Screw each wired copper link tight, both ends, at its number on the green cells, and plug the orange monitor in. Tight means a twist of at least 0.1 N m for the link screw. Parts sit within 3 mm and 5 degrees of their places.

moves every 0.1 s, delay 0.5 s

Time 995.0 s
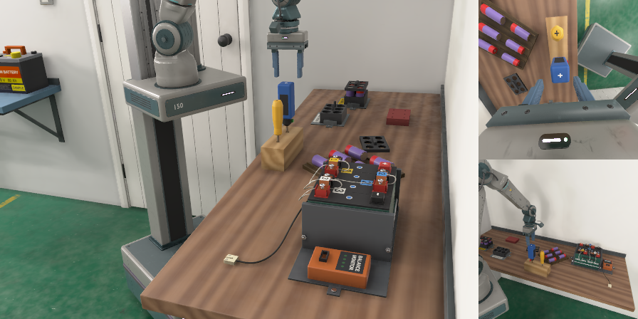C524 R528588595500600500408500539060e473473637

R496509498500501500500
R496513497
R497516497
R498522498501501500500
R499529499
R500532500
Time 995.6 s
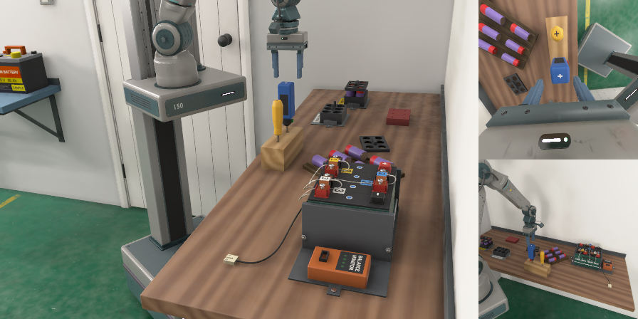C524 R528588595500600500408500539060e473474637

R500531501
R500525500
R500518499
R500511500
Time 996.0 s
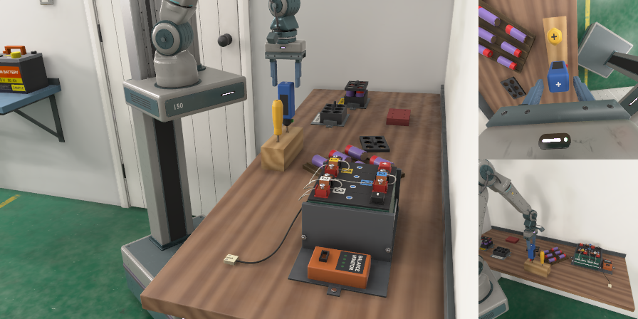C524 R526595594500600500408500540060e477476634

R500507501
hold
hold
R499500500
